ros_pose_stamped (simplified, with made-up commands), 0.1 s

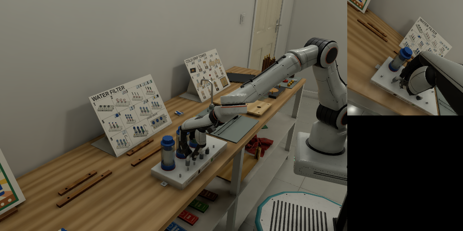R 588 440 888, 7 -2 -100, 97 -24 7, 6, tips 21 52 176, 33 79 178, 9 79 178, -14 61 79, -31 59 72. Base. Camera 288 1327 1517, 35 -83 -44, -92 -39 0
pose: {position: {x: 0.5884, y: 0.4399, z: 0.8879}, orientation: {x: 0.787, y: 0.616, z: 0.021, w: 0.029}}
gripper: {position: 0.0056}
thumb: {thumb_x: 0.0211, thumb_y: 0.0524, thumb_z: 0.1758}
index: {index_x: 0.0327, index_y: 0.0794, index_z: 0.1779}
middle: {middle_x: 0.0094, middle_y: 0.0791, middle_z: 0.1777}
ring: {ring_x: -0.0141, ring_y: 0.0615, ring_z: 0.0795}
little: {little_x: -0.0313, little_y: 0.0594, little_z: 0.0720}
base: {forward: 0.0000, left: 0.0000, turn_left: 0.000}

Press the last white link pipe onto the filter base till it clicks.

pose: {position: {x: 0.5886, y: 0.4392, z: 0.8851}, orientation: {x: 0.787, y: 0.617, z: 0.022, w: 0.029}}
gripper: {position: 0.0000}
thumb: {thumb_x: 0.0231, thumb_y: 0.0855, thumb_z: 0.1618}
index: {index_x: 0.0303, index_y: 0.0617, index_z: 0.1699}
middle: {middle_x: 0.0077, middle_y: 0.0626, middle_z: 0.1685}
ring: {ring_x: -0.0143, ring_y: 0.0618, ring_z: 0.0792}
little: {little_x: -0.0308, little_y: 0.0594, little_z: 0.0720}
